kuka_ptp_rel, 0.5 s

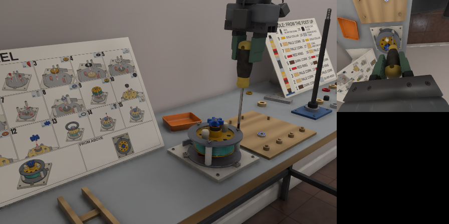R joints -29 10 105 3 63 -65, 420 210 995, 0 6 -100, -100 -5 -1, 31. Torso joints 425. Base. Camera 57 778 1119, 68 -63 -36, -68 -73 -1

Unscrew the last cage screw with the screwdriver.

PTP_REL {A1 -0.17, A2 3.55, A3 -4.68, A4 -0.10, A5 4.50, A6 -63.08}
GRIP(21.4)
